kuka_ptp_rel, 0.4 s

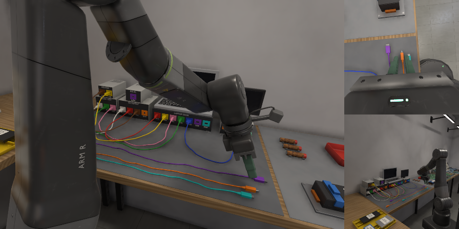R joints 10 21 99 -29 53 81, 483 -217 70, 12 -42 -90, -96 -28 0, 18. Torso joints 312. Base. Camera 27 -227 392, 79 46 -40, 53 -85 6

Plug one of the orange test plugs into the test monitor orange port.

PTP_REL {A1 0.45, A2 2.19, A3 2.04, A4 -1.69, A5 -3.85, A6 2.31}
